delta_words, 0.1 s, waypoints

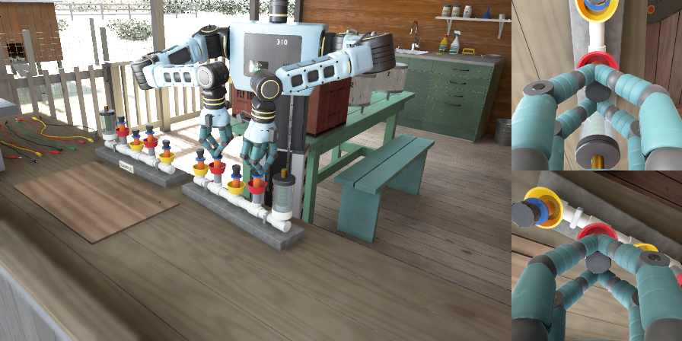R -104 408 1079, 3 100 9, 95 0 -31, 0, tips 19 -4 129, 19 5 130, -19 5 130, -19 -4 130. L 16 408 954, -6 100 6, 73 0 68, 0, tips 19 4 128, 19 -5 130, -19 -5 130, -19 4 130. Base. Camera 1465, 1 40 92, 100 -3 0

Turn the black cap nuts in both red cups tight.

R down 1 cw 2t500522485i500466474m500465474r500532475 L right 1 cw 3 open 1t500475482i500540463m500539464r500460462 B500500500
